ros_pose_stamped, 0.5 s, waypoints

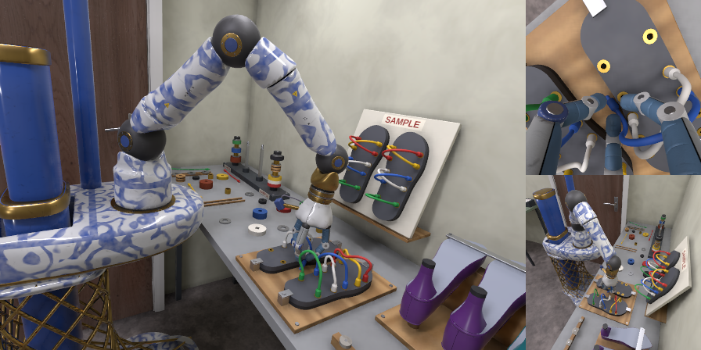R 390 -278 54, -15 4 -99, 88 47 -12, 19, tips 0 -17 147, 14 10 146, -15 9 146. Base. Camera -50 -770 451, 50 82 -29, 86 -50 9
pose: {position: {x: 0.3897, y: -0.2784, z: 0.0542}, orientation: {x: -0.515, y: -0.853, z: 0.023, w: 0.074}}
gripper: {position: 0.0189}
thumb: {thumb_x: 0.0000, thumb_y: -0.0175, thumb_z: 0.1466}
index: {index_x: 0.0144, index_y: 0.0096, index_z: 0.1462}
middle: {middle_x: -0.0152, middle_y: 0.0089, middle_z: 0.1465}
base: {forward: 0.0000, left: 0.0000, turn_left: 0.000}

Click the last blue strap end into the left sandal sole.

pose: {position: {x: 0.3807, y: -0.2845, z: 0.0734}, orientation: {x: -0.353, y: -0.935, z: 0.002, w: 0.018}}
gripper: {position: 0.0193}
thumb: {thumb_x: 0.0000, thumb_y: -0.0178, thumb_z: 0.1465}
index: {index_x: 0.0151, index_y: 0.0096, index_z: 0.1463}
middle: {middle_x: -0.0152, middle_y: 0.0084, middle_z: 0.1464}
base: {forward: -0.0001, left: 0.0001, turn_left: 0.000}
